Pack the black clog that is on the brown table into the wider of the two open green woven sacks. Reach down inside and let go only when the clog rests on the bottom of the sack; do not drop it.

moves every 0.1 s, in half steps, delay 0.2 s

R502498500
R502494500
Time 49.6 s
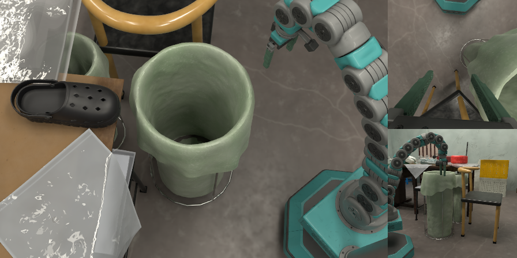C569 R565805429500600500422500437080e603739383

R502482500e500484500
R502466500e500466500
R502454500e500458502
R502450502e500458502
R502452502e498458502
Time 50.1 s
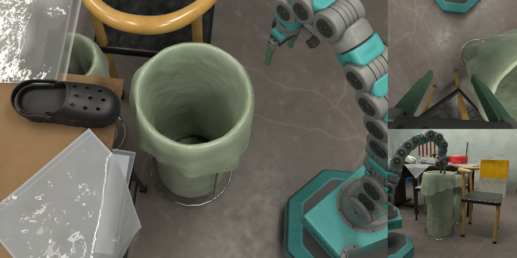C569 R565800429500600500422500437080e603736383

R502456500e500458500
R502456500e500458500
R502456500e500458500
R502458500e500458500
R502464500e500460498
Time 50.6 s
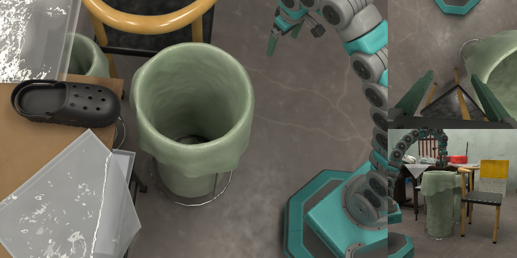C569 R565787429500600500422500437080e603724383

R502478500e500472498
hold
hold
hold
hold
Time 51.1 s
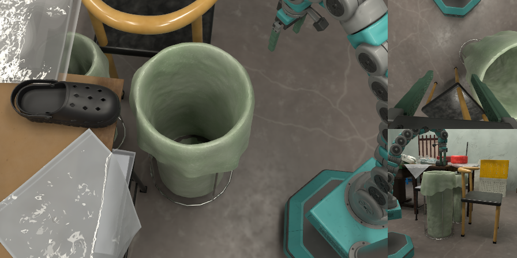C569 R565781429500600500422500437080e603715383

hold
R467496500504514507500
R427492500507530513500
R400490498509540516500
R387490496511546522500
R382488493511548526500
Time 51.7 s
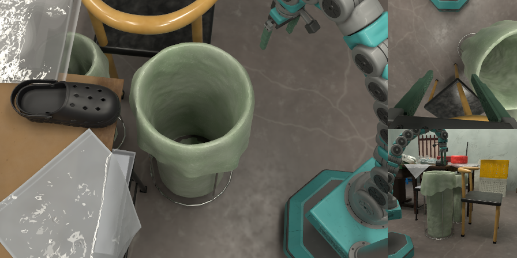C569 R557780429496600503416498446080e600716383

R382488491512548528500
R383492487512548530500
R389494484513548532500
R396492478513544536500
R403494473514542538500
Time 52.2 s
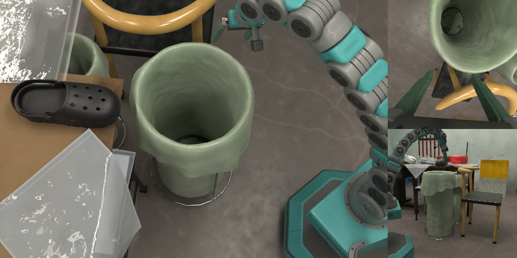C569 R525778427479596519403481487080e587720377

R408496468515538542500
R411502465513534546500
R416504456512528551500
R419510443511520553500
R423506432509508555500
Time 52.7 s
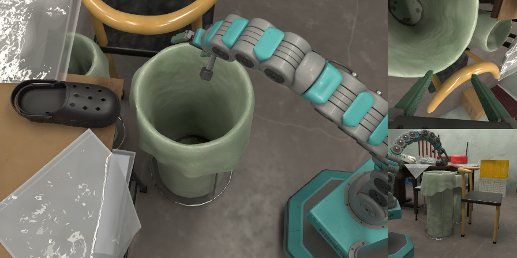C569 R497778420458581542417447518080e578725358

R431498422508498558500
R442488416506488552500
R450478414505478544500
R458478415503474534500
R465490417501472524500
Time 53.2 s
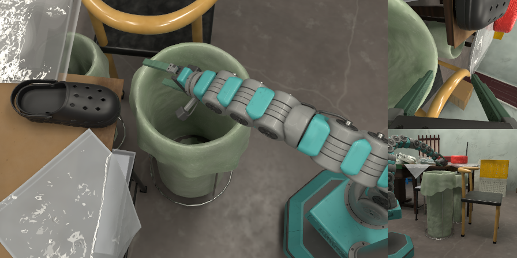C569 R476779401428550548453414518080e578732335

R468496423502470520500
R472496430499470516500
R480498443498474511500
R492496469499484506500
hold
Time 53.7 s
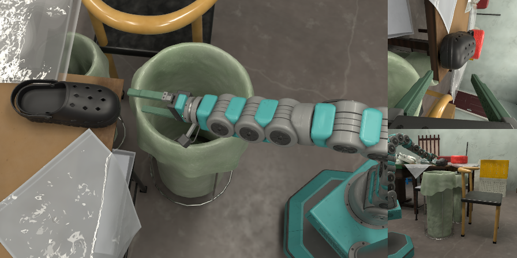C569 R466777379408530527471405507080e585730348

hold
R502496500
hold
hold
R504494501
hold
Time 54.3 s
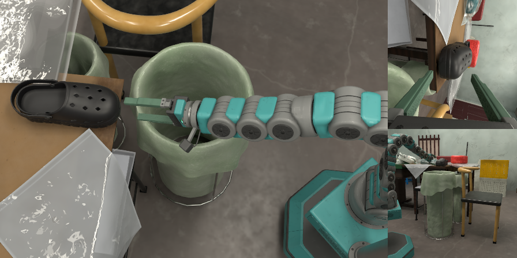C569 R465777375406528520473404506080e585730354

hold
R500498502
R487506507499500496500
R474512513498500492500
R465516517498502492500
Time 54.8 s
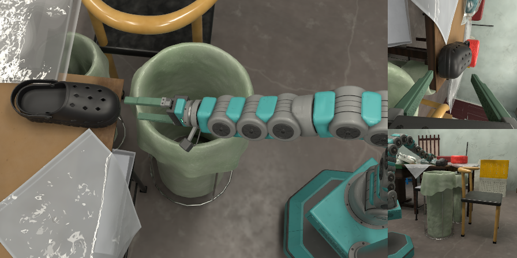C569 R464776376406528520472404506080e586730354

R462516516499502494500
R465512511
R471510508
R478508504500500500500
R486500503
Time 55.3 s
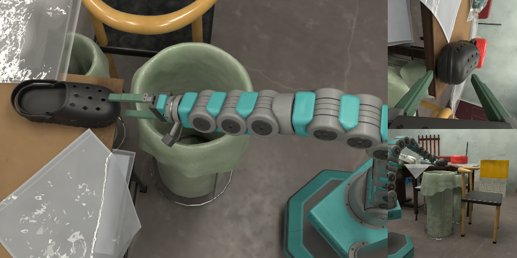C569 R454781379408534520467406507080e575733354

R494496501
hold
R502496500500500502460
R502496500500500500460
R502496500500500500460
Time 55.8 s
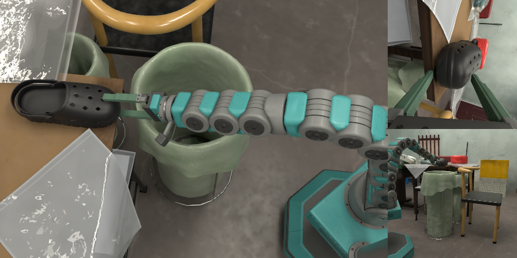C569 R451782380408534520467406507080e571735354

hold
R502498500500500500460
R502498500500500500460
R502500500500500500490
R502502500500500498490
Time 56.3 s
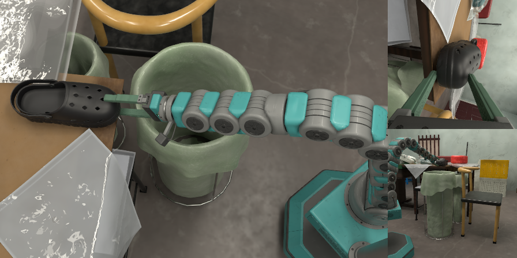C569 R451781380408533521468406507066e572735354

R502504502499500496490
hold
hold
R502502502497500495500
hold
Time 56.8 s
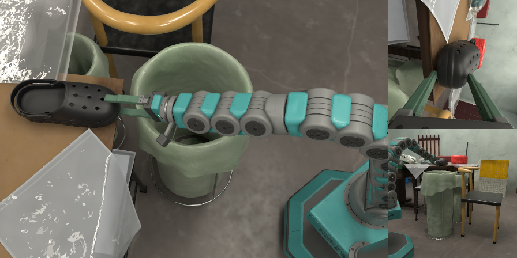C569 R451781380407531521469405506064e572735355

hold
R512502500
R523502502
R531502500
R533502500
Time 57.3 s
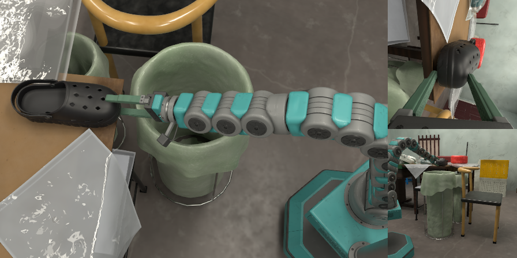C569 R452781380407531521470405507064e573735355

R529502500
R522502500
hold
R506502501
hold
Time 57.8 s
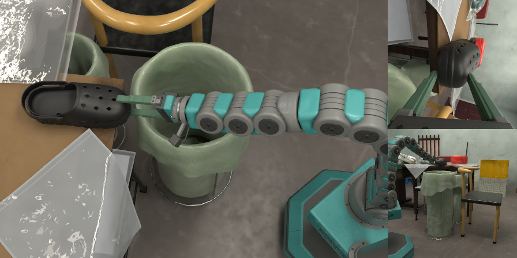C569 R459781380407531521470405507064e579733357

hold
R502498500500500500500
hold
hold
R502500502499500496490
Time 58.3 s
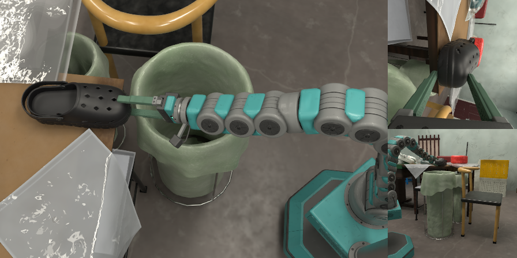C569 R459781379407529521472404506063e579734357

hold
R502498500500500500500
hold
hold
hold
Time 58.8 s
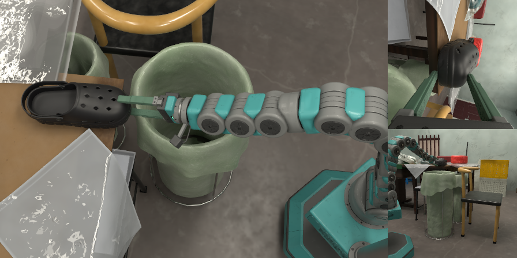C569 R459781379406528521473404506062e579734358

R502498502499500496518
hold
hold
R502500500
hold
hold
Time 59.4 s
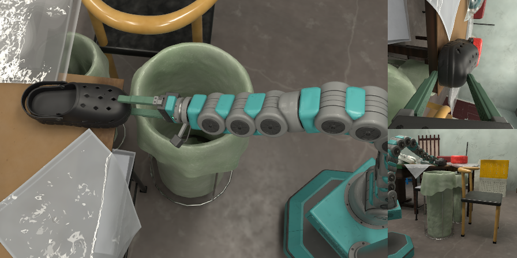C569 R459781380406528521473404505064e579734358

hold
hold
hold
hold
R498500502500496510500
R495502505502492522500
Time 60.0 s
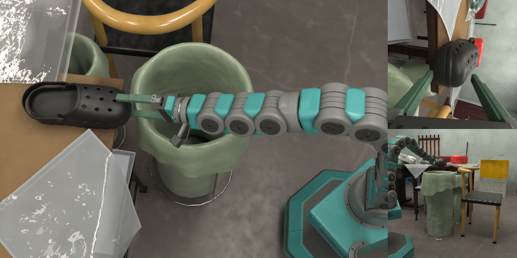C569 R459781380407529521471404506080e579734357

R493504504504490528500
R494502499504490528500
R494500499503490526500
R495500497504492522500
R496502499503496516500
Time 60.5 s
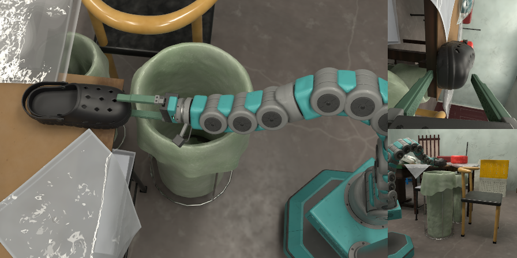C569 R457782380402512515489401503080e581746375

R495502497502496510500
R498500498
hold
hold
R502498502498500500460
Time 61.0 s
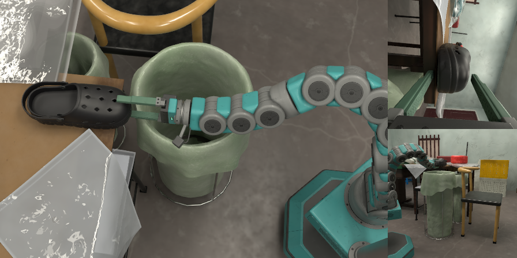C569 R456783380401499510501400500080e579756383

R502498502498500500460
R502496500500500500460
hold
R504498499500500500460
R502502500500500500460
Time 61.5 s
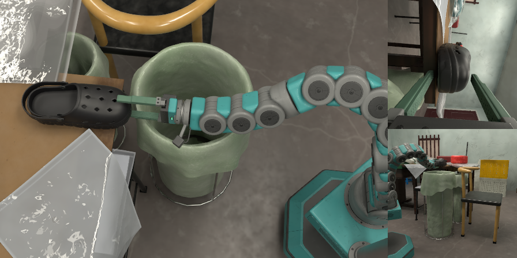C569 R456783380401499510501400500075e580756383

R502502500500500500490
R502502500500500500490
R502500500500500498490
hold
hold
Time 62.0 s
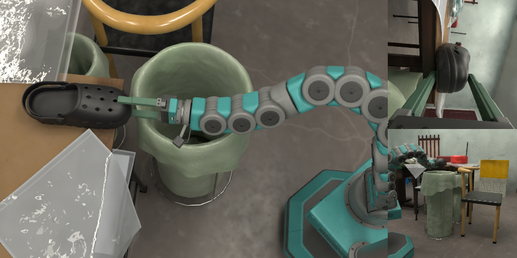C569 R456783380401498510502400500066e580757383

hold
hold
R509478504499500496500
R520452510500500490500
R534428516500500488500
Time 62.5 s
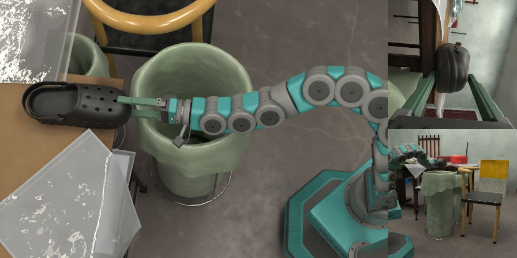C569 R456783380400499510501400500066e580756383

R542418518500500488500
R554416524499502486500
R562424524498502482500
R572430522498502480500
R578438521498502478500
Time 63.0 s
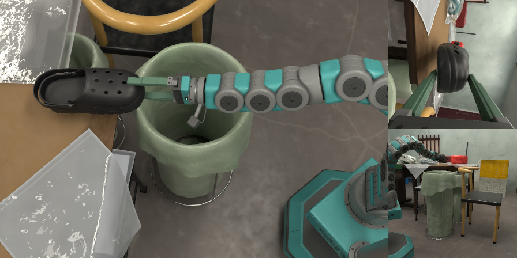C569 R467764385402514510486401501066e593738378

R582444524497504476500
R589452525497506476500
R592470522499508474500
R593480524498510470500e549462468
R590494523496510468500
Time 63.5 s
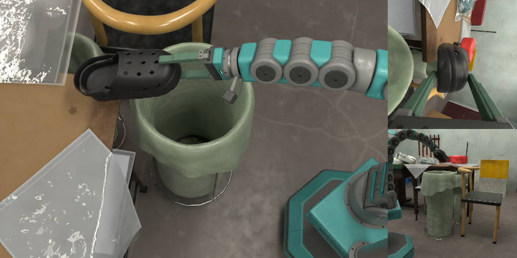C569 R490749391408538512462408505065e611719368

R582512522496510470500
R565524520498510472500
R553536518496508472500
R538544515495506476500
R527540513496506480500
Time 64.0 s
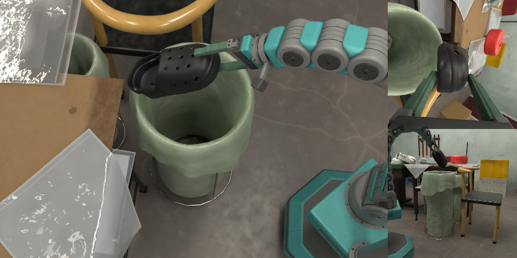C569 R511752396426564518437424512065e620711360

R514522509
R505506505500500498500
R502498502500500500500
hold
R502502502
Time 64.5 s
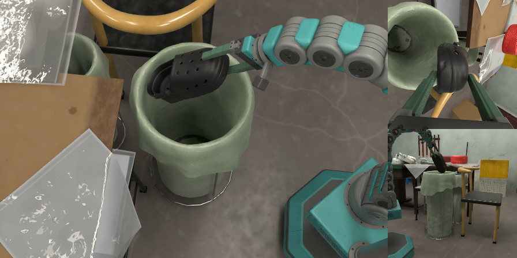C569 R516759398435574518428432516065e618710360

R503530504499500494500
R503560505497502484500
R502586508496502480500
R500600508496502478500
R496604509495504476500
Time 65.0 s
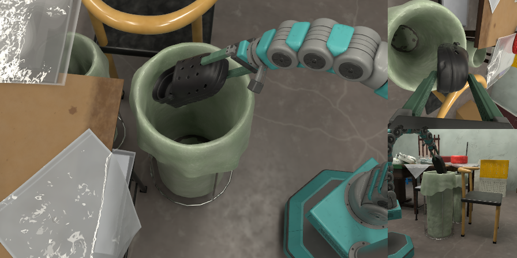C569 R516768399441579518423439518065e614711361

R493604507495504476500
R491602508494502481500
R489602508494502483500
R489600506494502483500
R489600504495502485500
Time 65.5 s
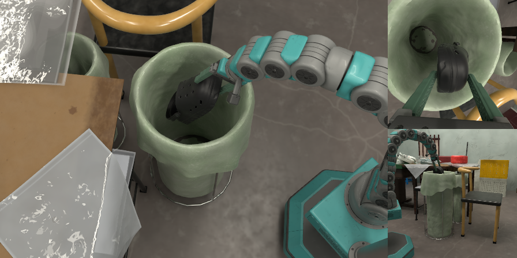C569 R514798401460590515412457522065e597719365

R487602505495502487500
R488600502497502486500e438550525
R490600502495502487500e440552524
R490598502496502489500e441554520
R492600502496502491500
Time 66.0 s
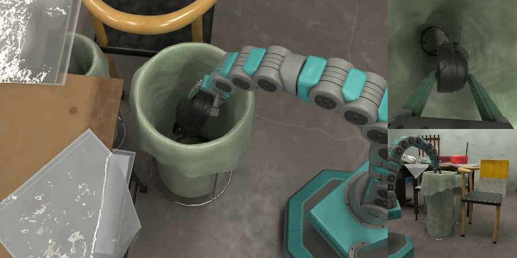C569 R510828402475596511407472526065e579732371

R495602497496502493500
R499600496496502493500
R501602496496500493500
R503600495496500493500
R507602493496502493500
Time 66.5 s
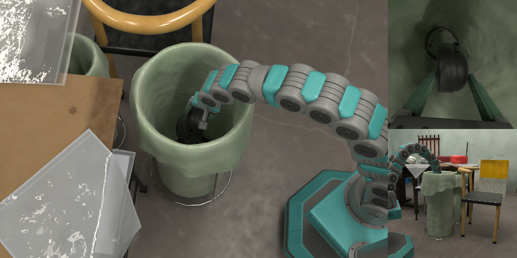C569 R507857402483598508406482528065e564748376

R505598493
R505592493499500496500
R507586493497500496500
R505576493498502498500
R507570493498502498500
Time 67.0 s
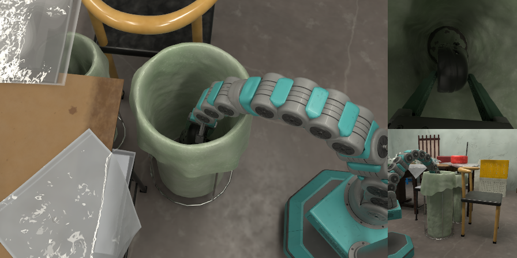C569 R508885401489599506405488529065e552766380

R507566493500500498500
R507560493500500498500
R507558493
R502498500500500500500
hold
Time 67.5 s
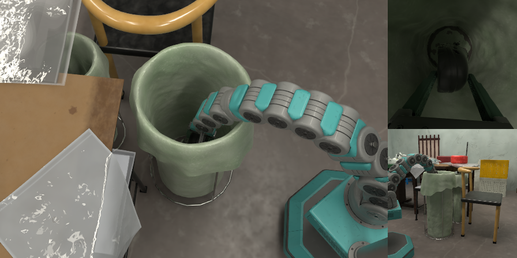C569 R509900399490599505405489530065e547779382

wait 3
R502498500
R506500499
R511502496
R517504493
R523506491
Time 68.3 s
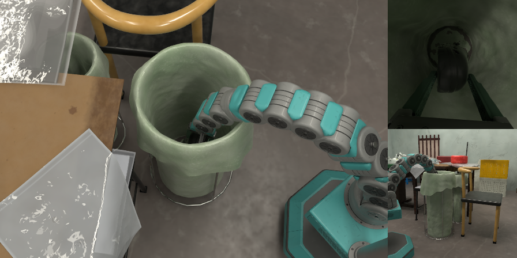C569 R509900399490599505405489530065e546779382

R525508491
R527508491
R527510491
R525512491500500498500
R519518492
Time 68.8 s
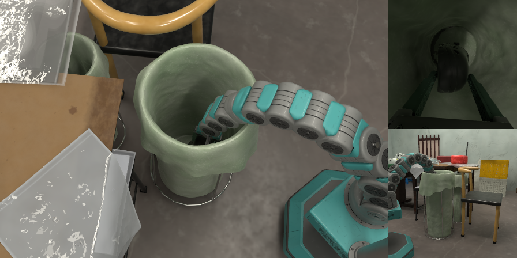C569 R515903397490599505405489530065e548779381

R509524496500500498500
R500496500500500500500
hold
hold
hold
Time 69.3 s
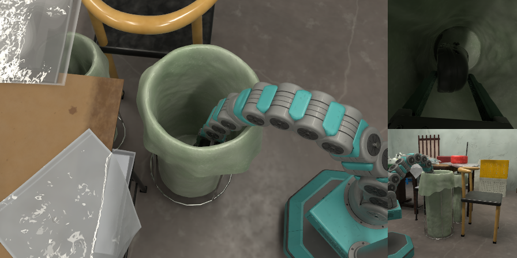C569 R518906396491599505405490530065e549780381

hold
R491490504
R481484508497500496500
R473478509497500495500
R467474511497500495500
R464476511497498495500
R458480515495498495500
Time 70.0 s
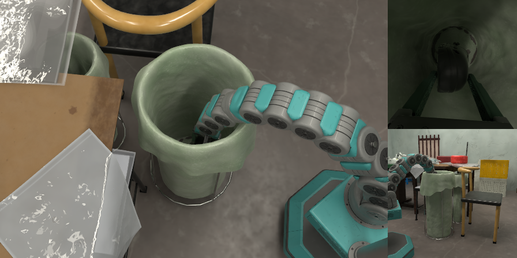C569 R513902398494600503405494530065e547780381

R460492512495500493500
R456502515496500493500
R460510512497498495500
R467516511497500495500
R477512507497500496500
